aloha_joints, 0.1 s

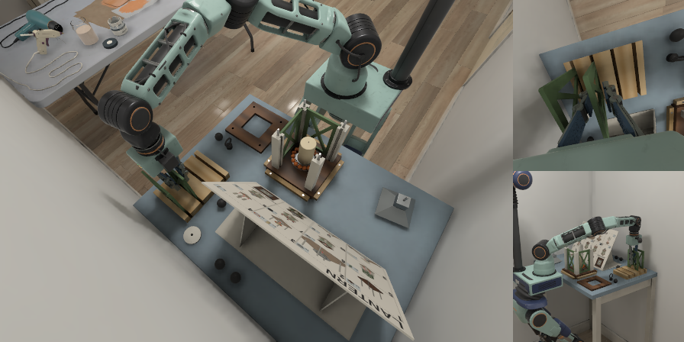R joints -132 -63 -112 67 -56 83 -79, 618 -181 89, 0 0 -100, -100 0 0, 22. Torso joints 284. Base. Camera 692 203 698, -33 -33 -88, -63 78 -6
[-2.298, -1.091, -1.951, 1.175, -0.981, 1.446, -1.372, 0.16, 0.284, 0.000, 0.000, 0.000]

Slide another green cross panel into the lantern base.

[-2.298, -1.091, -1.951, 1.176, -0.981, 1.447, -1.372, 0.00, 0.284, 0.000, 0.000, 0.000]
